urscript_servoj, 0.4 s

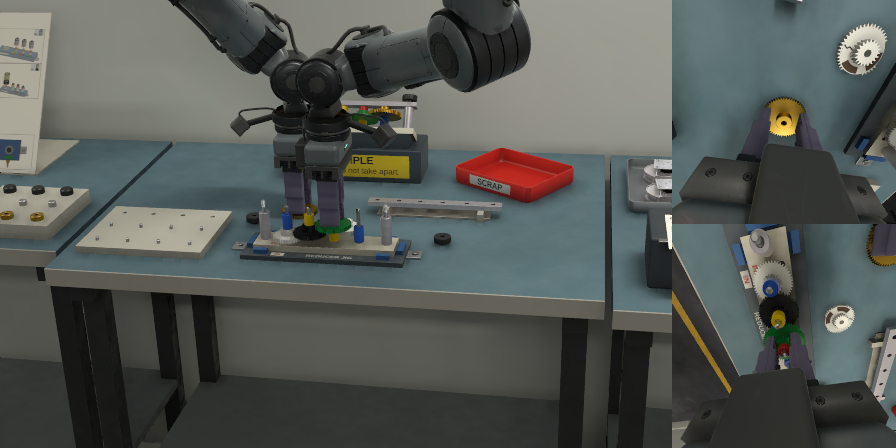R joints 11 6 -42 73 -46 -73 -5, 354 -27 61, 0 0 -100, 100 0 0, 18. L joints 42 -7 -50 15 -37 -43 -18, 498 62 20, 0 0 -100, -100 0 0, 34. Torso joints 685. Base. Camera -1122 -388 693, 89 22 -39, 22 -98 -4
servoj([0.1994, 0.1075, -0.7248, 1.2809, -0.8032, -1.2757, -0.0852]) # right
rq_move(207) # right
servoj([0.7297, -0.1260, -0.8652, 0.2637, -0.6526, -0.7487, -0.3210]) # left
rq_move(163) # left
set_torso([0.685])
set_base([0.000, 0.000, 0.0000])

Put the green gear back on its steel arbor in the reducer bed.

servoj([0.2069, 0.1119, -0.7440, 1.2636, -0.7840, -1.2560, -0.0903]) # right
rq_move(255) # right
servoj([0.7296, -0.1334, -0.8575, 0.2469, -0.6368, -0.7449, -0.3390]) # left
